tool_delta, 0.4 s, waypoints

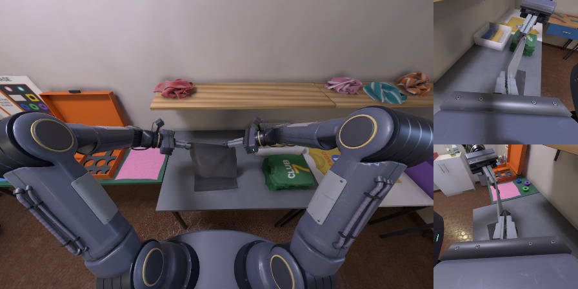R 65 491 444, -87 46 18, 21 0 98, 4. L -134 500 446, 84 49 24, 28 -1 -96, 3. Base. Head 0 48. Camera 774, 0 74 67, 100 0 0

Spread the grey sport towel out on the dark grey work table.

R445567543484488508496 L446433546515490491497 B500500500 E501500
